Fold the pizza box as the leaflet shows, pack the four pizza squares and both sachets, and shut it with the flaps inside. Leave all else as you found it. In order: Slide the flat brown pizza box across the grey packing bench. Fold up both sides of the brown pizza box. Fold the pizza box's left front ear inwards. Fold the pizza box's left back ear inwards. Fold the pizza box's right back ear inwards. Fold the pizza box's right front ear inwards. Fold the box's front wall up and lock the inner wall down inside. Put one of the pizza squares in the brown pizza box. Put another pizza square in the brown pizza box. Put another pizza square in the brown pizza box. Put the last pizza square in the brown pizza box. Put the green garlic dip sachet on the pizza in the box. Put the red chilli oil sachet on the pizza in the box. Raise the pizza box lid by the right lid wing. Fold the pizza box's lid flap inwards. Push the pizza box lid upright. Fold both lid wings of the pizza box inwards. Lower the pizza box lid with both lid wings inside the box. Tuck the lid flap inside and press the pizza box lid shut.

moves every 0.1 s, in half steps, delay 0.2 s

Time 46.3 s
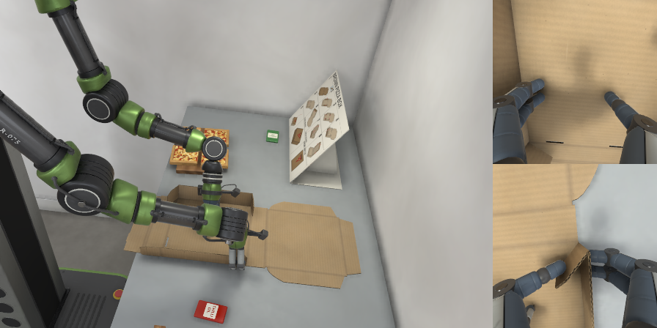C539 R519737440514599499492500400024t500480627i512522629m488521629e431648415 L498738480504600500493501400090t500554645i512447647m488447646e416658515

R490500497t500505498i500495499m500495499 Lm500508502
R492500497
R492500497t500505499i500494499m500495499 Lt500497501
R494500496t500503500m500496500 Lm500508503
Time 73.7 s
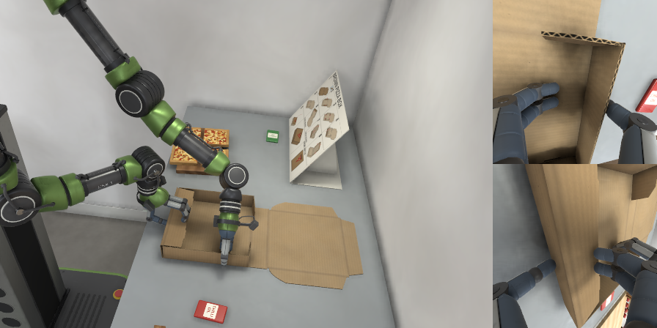C539 R471734470560580493579440491051t500466632i512533633m488533633e389662416 L510739444498597478493478403044t500532641i512471637m488470637e445641499

Li500499500m500499501
Lt500493495i500499500m500499501
Rt500500499i500499500 Lt500489488i500505495m500504495
Ri500500499 Lt500492490i500503496m500502496
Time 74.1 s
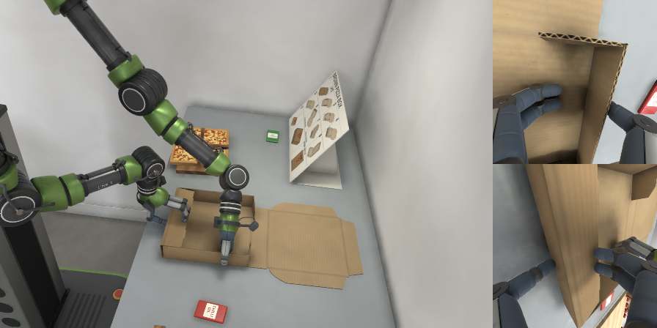C539 R471734470560580493579440491051t500465633i512533633m488533633e389662416 L510740444499597478493478403040t500531637i512474633m488474633e447639498

R500502498500502498500i500501500 Lt500495493i500500498m500500498
R496498498500502496500 Lt500498497i500496502m500496502
R494496498497502492500m500500501
R494496498497500492500 Lt500499499i500495503m500495503
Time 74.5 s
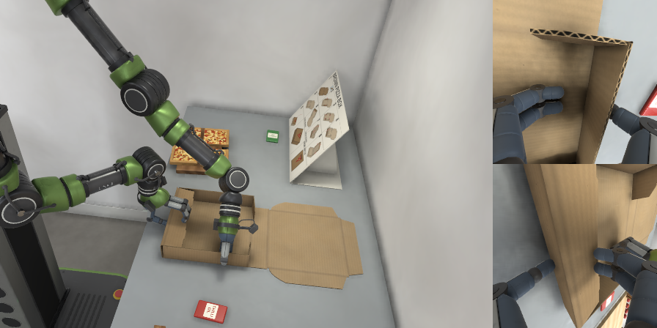C539 R472734470560580493579440491052t500464632i512533633m488533633e389662416 L510742443498597477493477403036t500530630i512478628m488477628e448639498

hold
hold
Lt500499500
Lm500494503
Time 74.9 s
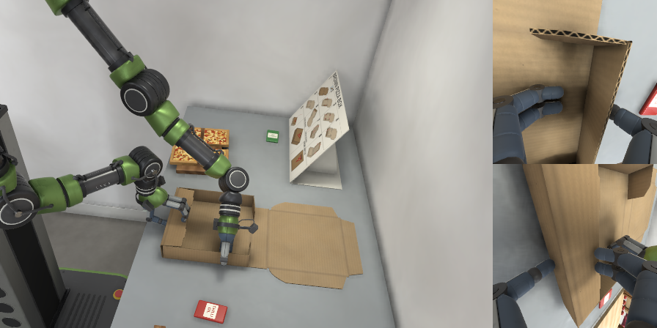C539 R471734469563577492577437491053t500464632i512534633m488535634e387662415 L509742443498597477492477403037t500531630i512477628m488477628e448639498

R498502502500500502500m500498499 Li500494503
R500504502500500504500
R502508502503500510500t500502499i500499499m500498498
R502512500503500516500m500497498 Lt500499499
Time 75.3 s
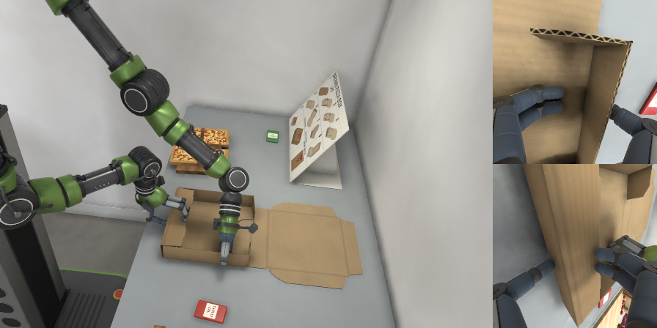C539 R471734469563577492577437491053t500464632i512534633m488535634e387662415 L509742443498597476492476403037t500531630i512477628m488477628e448639498

R504516500504500522500t500504499i500497500m500497500
R504520500504500526500i500496500m500496500
R504518500502500524500t500503499
Ri500497499m500496499
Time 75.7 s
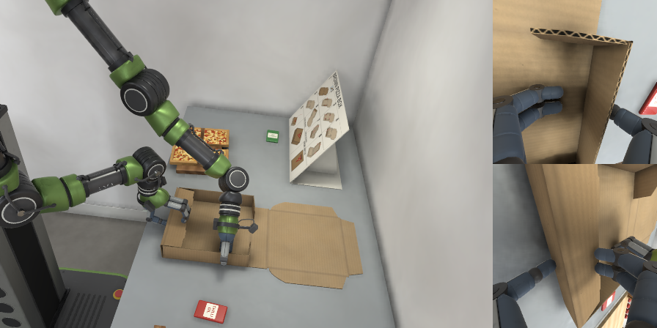C539 R471735469556582493582443490049t500467631i512533632m488534633e391662417 L509742443498597476492476403037t500531630i512477628m488476628e448639498

R502508500
Rm500498500
hold
Rm500499500
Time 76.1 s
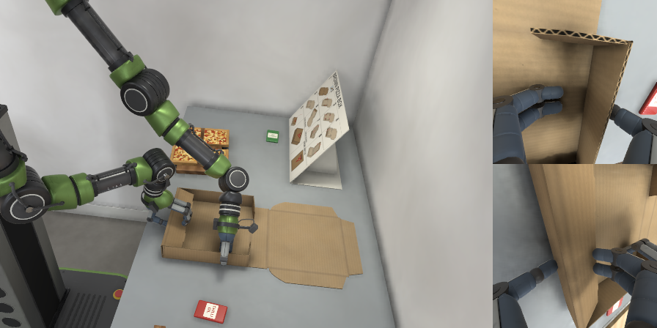C539 R472737469549587494586450490046t500469630i512531632m488532632e393661419 L509742444498597476492476403038t500531630i512477628m488476628e448639498

Rt500499500i500500501m500500501
Rt500499501
Rt500499501m500501501 L490504505t500501501i500493504m500493504
Rt500499501i500501500 L490498503t500501500i500492503m500492503
Rt500502500i500499500m500498500 L490494501t500507507i500489508m500489508
Rt500503499i500498499 L490490501t500502501i500491503m500492503
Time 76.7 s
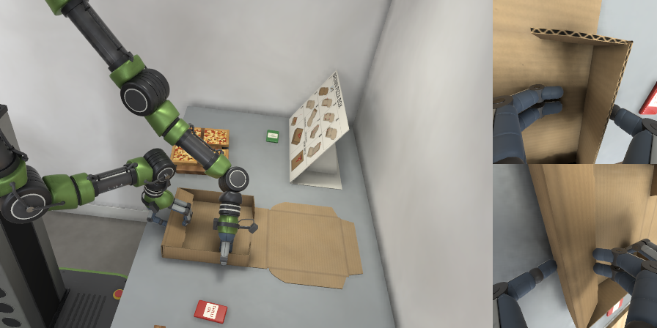C539 R472737469549587494586451490048t500467631i512532632m488533633e393661419 L509742443498597476492476403039t500532630i512476628m488476628e447639498

L490482501t500508509i500482513m500482513
Rm500497499 L492472499t500501502i500488505m500489505
L494446498t500506509i500484512m500485512
L494424502500500500500t500503505i500485508m500485508
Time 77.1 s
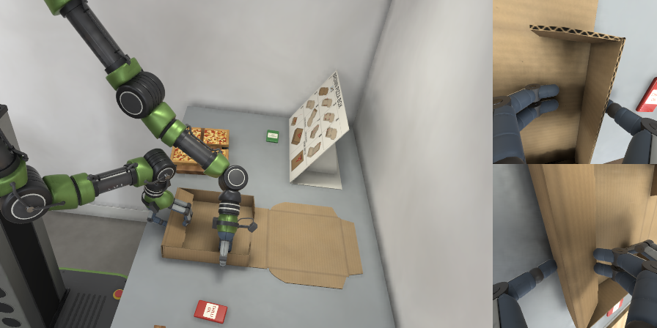C539 R472737469549587494586451490048t500468631i512532632m488533632e393661419 L509740443498597476493476403050t500537634i512469634m488469634e444642499

L495402518504500500500t500504505i500496505m500495505
Rt500502500 L489402545512500499500t500501500i500505499m500504499
L484430581522500498500t500500499i500507497m500507497
L480462612530500498500t500498497i500506496m500506496
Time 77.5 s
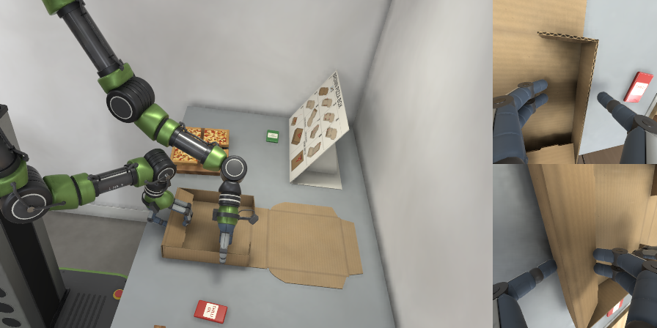C539 R472737469549587494586451490047t500468630i512532631m488533632e393661419 L508728444498597477493477403073t500543643i512453645m488453645e433650504

Rt500501500 L475490634536500498500t500496499i500503500m500504500
L476502642540500497500t500498497i500502497m500503497
L474506644542500497500t500496500i500503500m500503500
L474508644542500499500t500499497i500502496m500502496
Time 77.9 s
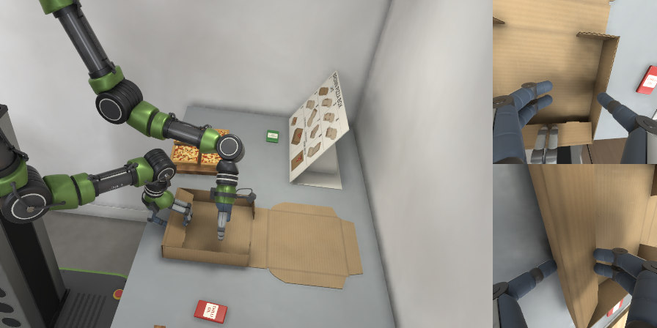C539 R472737469549587494587451490048t500468631i512532631m488533632e393661419 L505721461500600492492492401063t500540640i512460642m488460642e424655510

L472512642542500499500t500497499i500502500m500501500
L467522637538500499500t500500497i500500497m500500497
L455550609530500498500t500497499i500502499m500502499
L445580574522500498500t500502500i500498500m500499500
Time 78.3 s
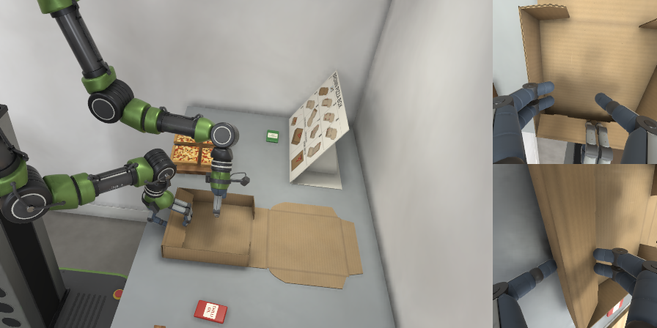C539 R472737469549587494587451490048t500468631i512532631m488533632e393661419 L501723484501599514492514401057t500537638i512463640m488463640e417658514

L449588540512502499500t500502499i500499499m500499499
L463578517t500502499
L480558505502504500500
L490542501502508500500
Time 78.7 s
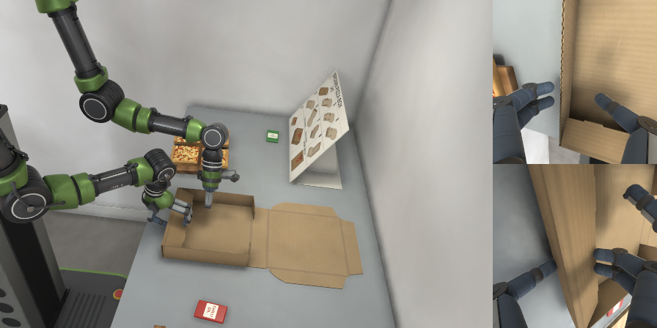C539 R472737469549587494586451490048t500468631i512532631m488533632e393661419 L494734497501597525492525403058t500538637i512463639m488463639e411660516

L500528498500518500500
L504526500502528500500
Rt500502499i500498500 L506522502502540500500t500505503
L510520503504546500500
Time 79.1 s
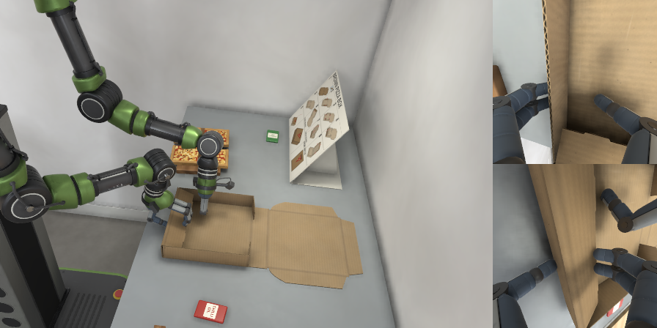C539 R472737469549587494586451490048t500468631i512532631m488533632e394661419 L493739496503597524487524404054t500534634i512463638m488463638e412659516

L510520503504550500500t500508505
L512520503506550500500t500510505
Rt500501500 L508520503506536500500t500511506
L504520504t500512506
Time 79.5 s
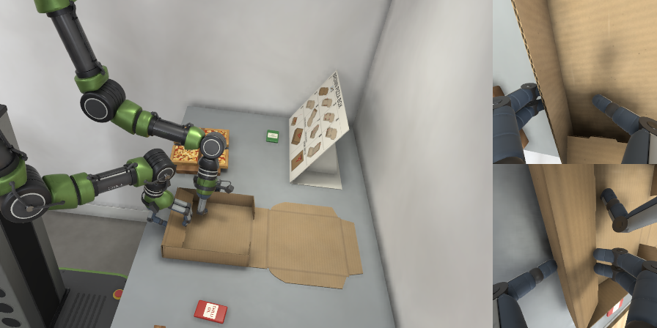C539 R472737469549587494586451490048t500468630i512532631m488533632e394661419 L495739496509597521463523410053t500533634i512463638m488463638e415659515

L500522504506508500500t500512506
L498522504t500513505
Lt500514505
Lt500515505i500502500
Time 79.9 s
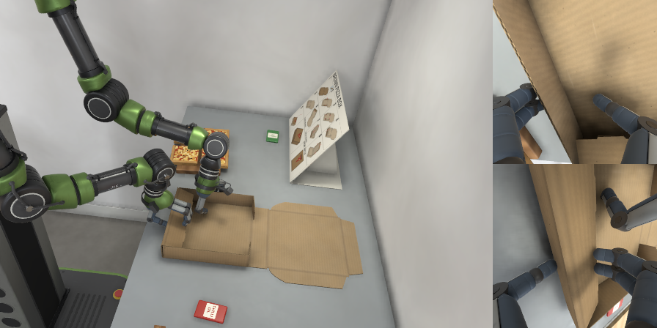C539 R472737469549587494586450490048t500468631i512532632m488533632e394661419 L496739495511597520452523415055t500534635i512461638m488463638e417658515

Ri500499500m500499500
Rt500501500i500500501m500499500 Lt500516504i500503499
R500502500500500502500t500500499i500499500m500499500 Lt500516504
R502504500500498504500t500499500i500499500m500499500 Lt500517504
R502506500500498506500i500499499m500499499 Lt500517504
R502506500500496506500t500499500m500498498 Lt500518504
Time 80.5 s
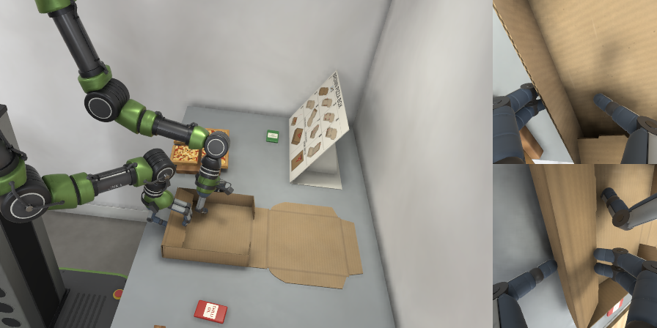C539 R471737469549587494586451490048t500468630i512533632m488534632e394661419 L496738496511597519452522415056t500535636i512462638m488463638e417658515

R502506500502496506500t500501499m500498500 L496526502
R502506500502496506500t500500499m500498499 Lt500519503
R502506500501496508500t500501500i500498500m500498500
R500506498501496508500 Lt500520503
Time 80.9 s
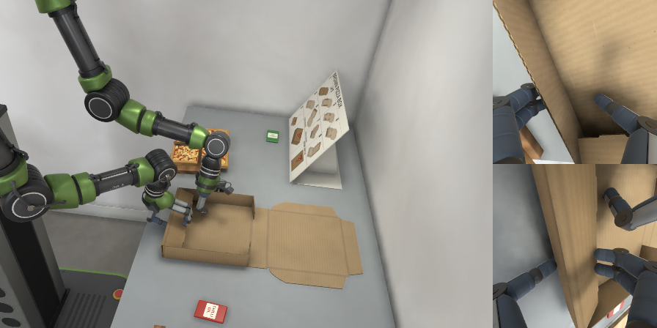C539 R471738469547588495588453491049t500468630i512533631m488533631e395661420 L496738496511597519452522415056t500536637i512463638m488463638e417658515

Rt500502499m500498500
R500506498500498506500t500500499i500497500m500497500 Lt500520503
R502506500500498506500t500502499i500498499 Lt500520503
R502506500501498508500t500504499i500496499m500496499 Li500501500
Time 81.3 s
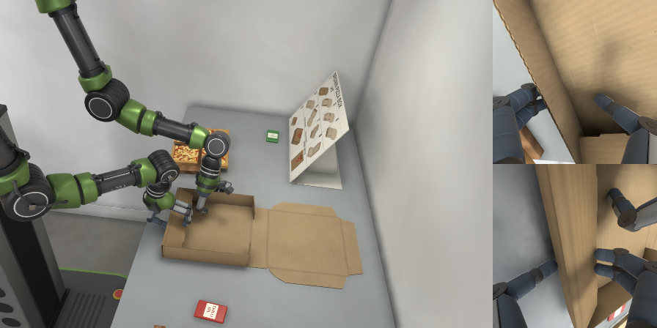C539 R471738469544590496589456493048t500468630i512533631m488533631e395661420 L496738496511597519452522415057t500537636i512463637m488463638e417658515

R500506500501498508500 Lt500521503
R500506498501498508500
R500506498
R500506500500498506500
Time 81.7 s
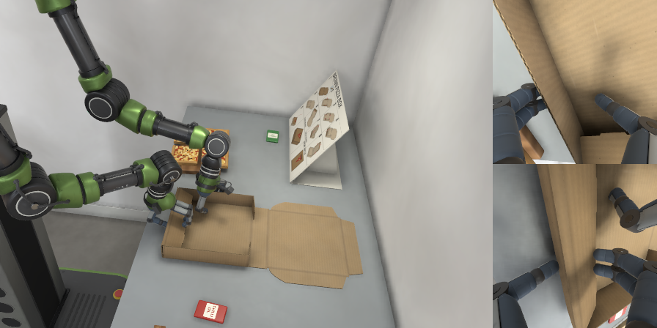C539 R471739469541591497591459493044t500471629i512532630m488532630e397660421 L497738496511597519452522415057t500537636i512463637m488463638e417658515

R500506500500500506500
R500506500500500506500
R500506500500500506500 Lt500522503i500500501
R500506500500500506500
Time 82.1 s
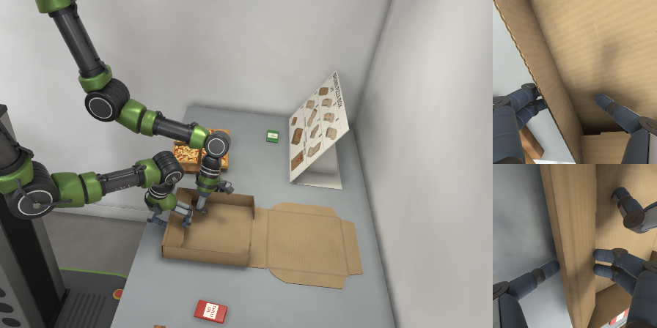C539 R471739469539592497592461494042t500472628i512531630m488531630e398660421 L497738496511597519452522415057t500537636i512463637m488463638e417658515

R500506500501500508500 Lt500522502
hold
R500506498500500506500 Li500500499
R500508498500500506500
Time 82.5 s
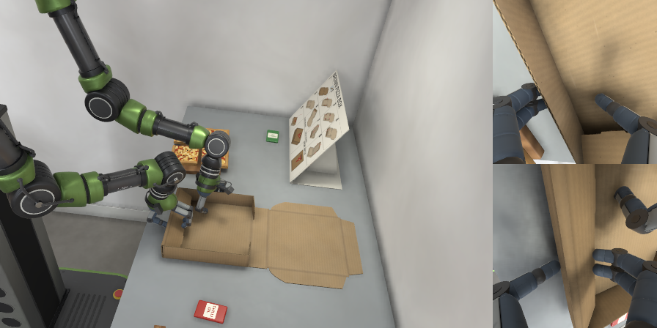C539 R471739469536593497593464493041t500473628i512531630m488531630e399660422 L497738496511597519452522415057t500537636i512463638m488463638e417658515

R500508498500500506500 Lt500522502
R500508498501500508500 Li500499500
hold
R500506498500498506500
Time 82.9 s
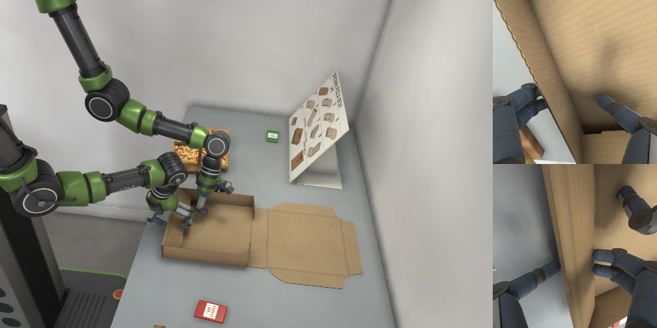C539 R471740469533594497594467493041t500473628i512531630m488531630e400660423 L497738496511597519452522415058t500538636i512463637m488463638e417658515

R500506498500498506500
R500506498500500506500
R500506498500500506500
hold
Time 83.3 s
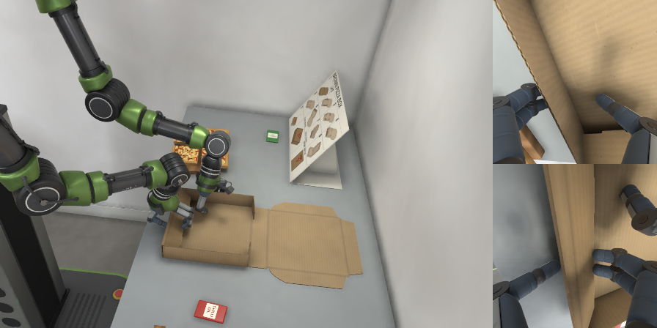C539 R471740469531595498595469494041t500473628i512531630m488531630e402659423 L497738496511597519452522415058t500538636i512463638m488463638e417658515

R498506498500500506500
R498506498
R498508498500500506500
hold
